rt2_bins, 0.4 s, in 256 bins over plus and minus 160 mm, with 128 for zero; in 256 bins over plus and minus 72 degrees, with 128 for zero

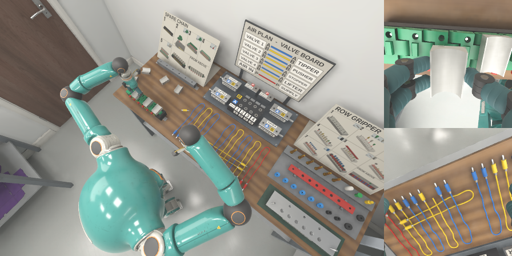R 372 10 1088, 0 0 -100, 0 100 0, 126, tips 0 -75 146, 12 74 147, -12 74 147. L 281 508 989, -1 -1 -100, 35 -94 0, 32, tips 0 24 145, 12 -24 146, -12 -24 146. Base. Camera 305 -183 1905, 14 34 -93, 86 -51 -6

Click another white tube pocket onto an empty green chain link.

0 128 128 128 128 128 128 0 128 128 128 128 128 128 128 128 128 129 135 112 128 128 128 221 128 128 128 128 128 128 128 128 128 128 128 128
